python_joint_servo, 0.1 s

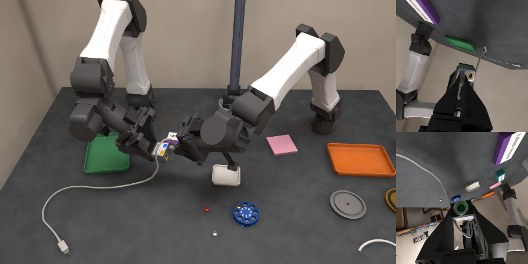R joints -4 2 108 71 39 -77, 331 -215 125, 4 77 -63, -96 21 20, 44. L joints 42 30 83 22 31 -28, 341 -138 137, -31 -88 -37, 95 -25 -20, 9. Camera 918 -33 725, -74 -7 -67, -9 100 0
right.servo_j([-0.074, 0.038, 1.888, 1.245, 0.688, -1.343])
right.gripper.move(0.044)
left.servo_j([0.738, 0.531, 1.442, 0.383, 0.543, -0.493])
left.gripper.move(0.009)

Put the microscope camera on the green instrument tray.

right.servo_j([-0.074, 0.039, 1.888, 1.241, 0.687, -1.336])
right.gripper.move(0.034)
left.servo_j([0.739, 0.520, 1.476, 0.322, 0.553, -0.415])
left.gripper.move(0.000)
